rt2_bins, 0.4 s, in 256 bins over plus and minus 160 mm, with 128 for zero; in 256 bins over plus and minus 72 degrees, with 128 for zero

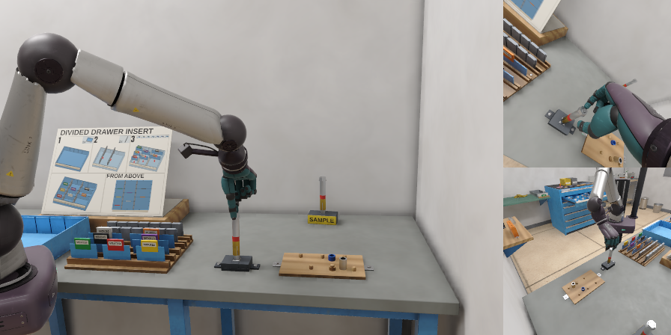R 570 35 149, 1 0 -100, 46 89 1, 17, tips 15 24 125, 15 67 125, 6 44 74, -10 40 66, -21 39 59. Base. Camera 247 -913 473, 36 91 -21, 93 -37 -4

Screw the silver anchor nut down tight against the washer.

0 128 128 127 128 128 138 205 128 128 128 128 127 128 128 128 128 128 128 128 128 128 128 128 128 128
